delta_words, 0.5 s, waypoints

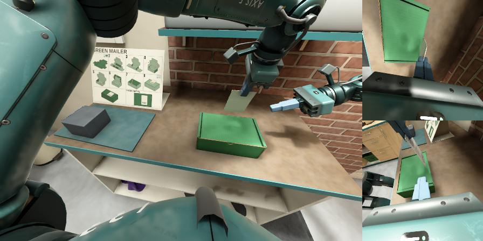R 333 254 349, -88 45 16, 19 2 98, 0. L 206 193 355, 6 94 34, 16 -34 92, 0. Base. Head 10 42. Camera 405, 0 67 74, 100 0 0

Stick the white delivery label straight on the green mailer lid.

R down 1 tipaway 0 open 1 L right 3 down 36 near 4 tipleft 1 close 1 B500500500 E496499
